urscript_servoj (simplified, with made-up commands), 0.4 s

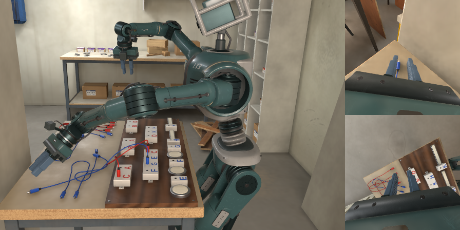R joints 138 54 -123 105 -71 104 -33, 405 -329 1138, -7 -25 -96, -97 25 0, 26. L joints 93 34 -118 83 -141 66 105, 655 291 937, 67 42 -62, 54 -84 1, 26. Torso joints 412. Base. Camera 285 1222 1432, -6 -95 -31, -100 6 3
right: servoj([2.4116, 0.9401, -2.1546, 1.8398, -1.2359, 1.8099, -0.5724])
right: rq_move(194)
left: servoj([1.6270, 0.5995, -2.0561, 1.4545, -2.4645, 1.1576, 1.8360])
left: rq_move(195)
set_torso([0.412])
set_base([0.000, 0.000, 0.0000])

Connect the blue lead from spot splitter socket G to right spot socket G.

left: servoj([1.5970, 0.5942, -2.0585, 1.4381, -2.4878, 1.1416, 1.8542])
set_base([0.000, 0.000, 0.0001])
